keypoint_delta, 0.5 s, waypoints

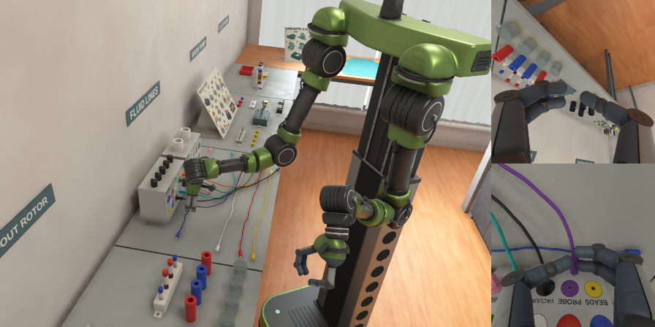R -152 997 1240, -10 100 0, 0 0 -100, 2, tips 0 -8 125, 12 10 130, -12 11 130. L 213 807 724, -46 88 -12, 51 15 -84, 17, tips 0 18 129, 12 -16 130, -12 -16 130. Base. Camera 1895, 4 53 85, 100 -7 0

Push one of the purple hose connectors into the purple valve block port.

R480506505504499499500499508t500518486i500482487m500482487 L500500500502501496497499504t500500500i500500500m500500500 B500500500
